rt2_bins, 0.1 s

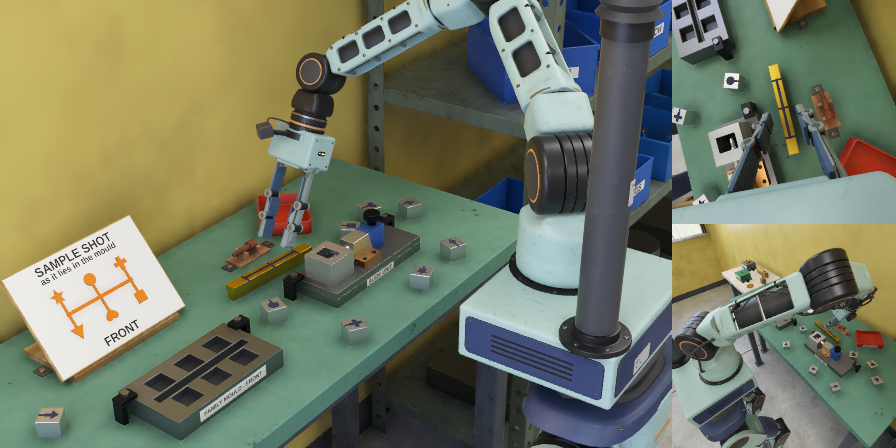R 577 -32 85, 5 42 -91, 99 -11 0, 42. Base. Camera -508 1223 987, 53 -70 -47, -80 -60 -3

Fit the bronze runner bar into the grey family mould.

0 128 129 125 128 128 128 177 128 128 128
